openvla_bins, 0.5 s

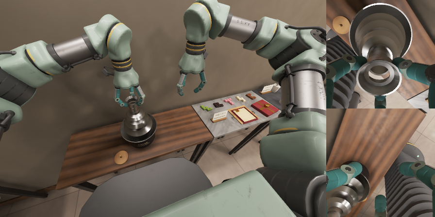R 103 -86 473, 0 69 72, 30 69 -66, 59, tips 0 -38 147, 32 19 146, -33 19 147. L -134 -32 469, 0 69 72, -13 -71 69, 41, tips 0 26 146, 26 -15 146, -25 -15 146. Base. Camera 606, 0 -69 -72

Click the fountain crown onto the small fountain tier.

128 128 128 128 128 128 107 128 128 128 128 128 128 128 128 128 127 133 134 128 128 128 44 128 114 117 111 137 110 144 138 110 128 128 128
